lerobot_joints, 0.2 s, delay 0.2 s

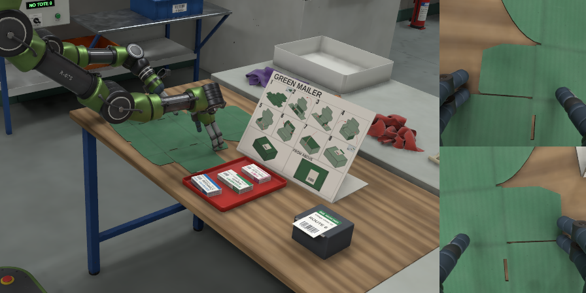R joints 6 43 45 49 -75 77, 785 -201 809, 32 8 -94, -11 -99 -12, 100, tips 0 -59 145, 12 58 147, -12 58 147. L joints -3 49 33 53 -66 62, 814 78 809, 45 -15 -88, -11 -99 12, 100, tips 0 59 146, 12 -58 147, -12 -58 147. Torso joints 564. Base. Camera -458 -1594 1748, 61 65 -46, 75 -65 7
{"right_j1.pos": 6.3, "right_j2.pos": 43.3, "right_j3.pos": 45.4, "right_j4.pos": 48.7, "right_j5.pos": -75.4, "right_j6.pos": 77.0, "right_grip.pos": 79, "right_thumb_x.pos": 0.0, "right_thumb_y.pos": -59.3, "right_thumb_z.pos": 145.3, "right_index_x.pos": 11.5, "right_index_y.pos": 57.7, "right_index_z.pos": 146.7, "right_middle_x.pos": -11.5, "right_middle_y.pos": 58.2, "right_middle_z.pos": 146.5, "left_j1.pos": -3.4, "left_j2.pos": 48.5, "left_j3.pos": 33.2, "left_j4.pos": 53.3, "left_j5.pos": -66.4, "left_j6.pos": 62.4, "left_grip.pos": 79, "left_thumb_x.pos": 0.0, "left_thumb_y.pos": 58.9, "left_thumb_z.pos": 145.5, "left_index_x.pos": 11.5, "left_index_y.pos": -57.7, "left_index_z.pos": 146.8, "left_middle_x.pos": -11.5, "left_middle_y.pos": -57.8, "left_middle_z.pos": 146.5, "t1.pos": 564.3, "forward.pos": 0.0, "left.pos": 0.0, "turn_left.pos": 0.0}

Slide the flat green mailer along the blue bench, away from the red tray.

{"right_j1.pos": 2.7, "right_j2.pos": 36.5, "right_j3.pos": 57.6, "right_j4.pos": 47.5, "right_j5.pos": -78.4, "right_j6.pos": 81.8, "right_grip.pos": 79, "right_thumb_x.pos": 0.0, "right_thumb_y.pos": -59.6, "right_thumb_z.pos": 145.6, "right_index_x.pos": 11.5, "right_index_y.pos": 58.0, "right_index_z.pos": 146.6, "right_middle_x.pos": -11.5, "right_middle_y.pos": 58.0, "right_middle_z.pos": 146.6, "left_j1.pos": 0.3, "left_j2.pos": 35.1, "left_j3.pos": 57.6, "left_j4.pos": 50.4, "left_j5.pos": -74.1, "left_j6.pos": 71.1, "left_grip.pos": 79, "left_thumb_x.pos": 0.0, "left_thumb_y.pos": 59.3, "left_thumb_z.pos": 146.0, "left_index_x.pos": 11.5, "left_index_y.pos": -58.0, "left_index_z.pos": 146.7, "left_middle_x.pos": -11.5, "left_middle_y.pos": -58.0, "left_middle_z.pos": 146.7, "t1.pos": 564.2, "forward.pos": 0.0, "left.pos": 0.1, "turn_left.pos": 0.0}
